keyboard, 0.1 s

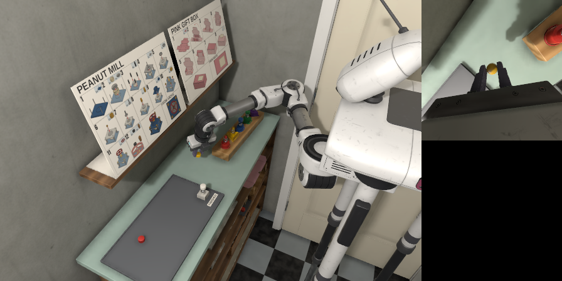R -45 908 1014, -16 95 28, 87 0 50, 24. Base. Camera 1015, 1 64 77, 100 -1 0

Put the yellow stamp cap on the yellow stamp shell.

> d15 r6 w17 x23
